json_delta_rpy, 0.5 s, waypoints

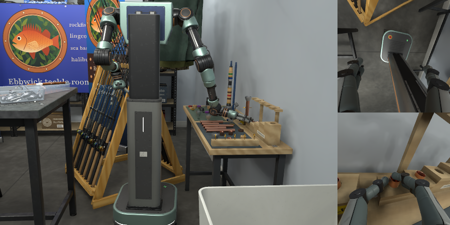R -56 -664 45, -28 -93 -24, -93 20 32, 16, tips 0 -19 146, 12 4 143, -12 25 147. L 145 191 115, -10 -20 -97, 15 -97 19, 126, tips 0 75 145, 12 -74 147, -12 -74 147. Base. Camera -1852 -230 496, 97 4 -22, 5 -100 1

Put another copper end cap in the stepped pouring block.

{"right": {"position": {"x": 1.1, "y": 0.6, "z": 0.2}, "grip": 0.36, "thumb": {"thumb_x": 0.0, "thumb_y": -16.4, "thumb_z": -0.6}, "index": {"index_x": 0.0, "index_y": 22.0, "index_z": 3.1}, "middle": {"middle_x": 0.0, "middle_y": 4.0, "middle_z": 0.0}}, "left": {"position": {"x": -0.3, "y": 0.3, "z": -0.1}}, "base": {"forward": -0.1, "left": 0.0, "turn_left": 0.0}}
